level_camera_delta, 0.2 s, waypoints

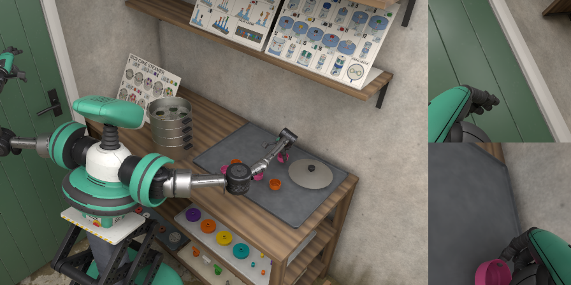R 328 1196 1385, 22 97 1, -14 2 99, 26, tips 15 18 125, 15 74 125, 6 44 65, -10 41 57, -22 41 52. L -770 743 1413, 9 62 78, 20 75 -63, 96, tips 15 12 123, 21 -106 124, 4 -106 125, -13 -107 122, -28 -104 102. Base. Camera 2052, 0 63 78, 100 0 0

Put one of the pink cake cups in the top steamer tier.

R479459509500500500485t501515498i502486497m500501498r499500499l500501498 L500500500 B500500500
